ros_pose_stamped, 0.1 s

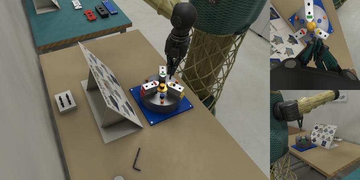R 616 26 268, 0 -1 -100, -24 97 -1, 3. Base. Camera 1197 246 832, -53 -37 -76, -58 81 1
pose: {position: {x: 0.6158, y: 0.0256, z: 0.2678}, orientation: {x: -0.119, y: 0.993, z: -0.003, w: 0.002}}
gripper: {position: 0.0032}
base: {forward: 0.0000, left: 0.0000, turn_left: 0.000}

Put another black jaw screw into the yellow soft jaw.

pose: {position: {x: 0.5920, y: 0.0623, z: 0.2386}, orientation: {x: -0.200, y: 0.980, z: 0.001, w: 0.000}}
gripper: {position: 0.0000}
